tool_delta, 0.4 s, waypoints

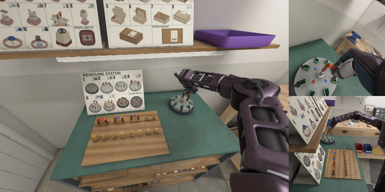R 295 410 529, -4 99 17, 94 -2 35, 1, tips 12 29 105, 13 49 106, 6 37 55, -9 35 49, -19 35 44. Base. Head -7 39. Camera 1418, 0 63 77, 100 0 0

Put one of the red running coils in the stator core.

R502553513494499529499t501504499i501496499m500500502r500500502l501499502 B500500500 E501501
